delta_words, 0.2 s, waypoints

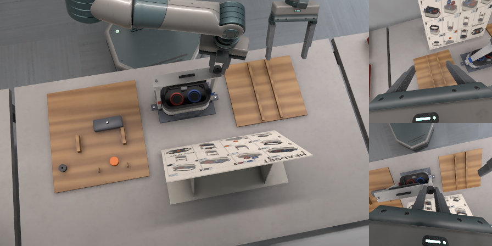R 125 977 481, 0 100 0, 99 0 -15, 25. L 349 996 541, 2 82 -58, -100 0 -5, 105. Camera 1218, 2 95 30, 100 -2 0

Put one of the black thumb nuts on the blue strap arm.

R down 2 cw 38 close 7 L right 0 tipaway 0
